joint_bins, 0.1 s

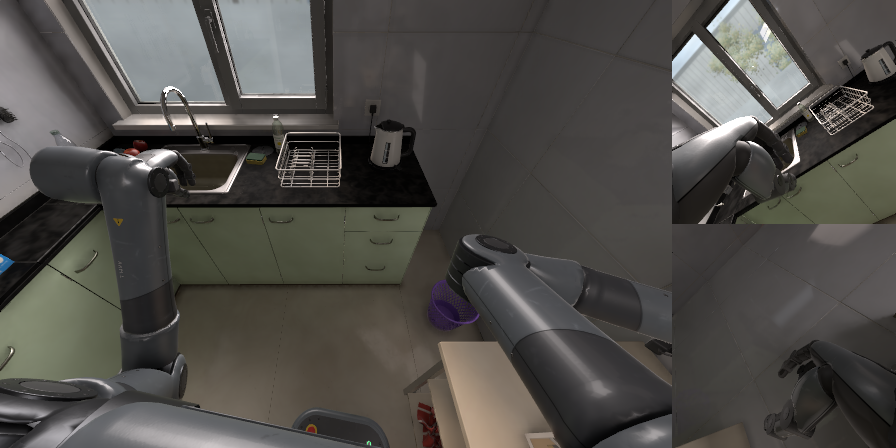R joints 73 -2 110 123 -3 -68 -84, 385 -633 276, 30 -44 -85, 69 -51 51, 35, tips 17 10 123, 26 79 125, 6 43 75, -13 40 66. L joints 9 20 22 136 14 -93 9, 499 421 404, 32 10 -94, -91 -24 -34, 14, tips 16 -31 123, 25 -62 124, 6 -62 124, -13 -40 66. Torso joints 782. Base. Camera 129 13 737, 68 11 -73, 16 -99 0

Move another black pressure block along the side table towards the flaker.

128 132 130 115 118 147 130 73 127 120 129 129 141 130 128 129 130 128 128 130 128 128 128 128 128 129 128 38 128 128 128 128 128 128 128 128 128 128 128 128 129 128 128 128
